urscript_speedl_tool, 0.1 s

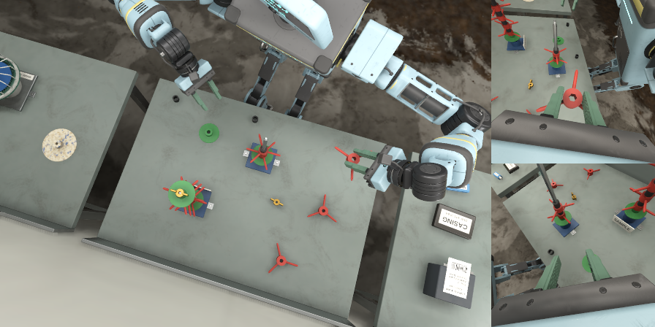R -109 940 403, 43 77 -47, -74 0 -68, 48. L 310 859 194, -57 70 42, 60 1 80, 35. Camera 1960, 0 98 20, 100 0 0

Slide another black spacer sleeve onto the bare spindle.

speedl(in_tool([-0.207, 0.033, -0.059, 0.03, 0.06, -0.03]), a=5) # right
rq_move(143) # right
speedl(in_tool([0.091, -0.022, 0.039, 0.48, -0.01, -0.47]), a=5) # left
rq_move(255) # left
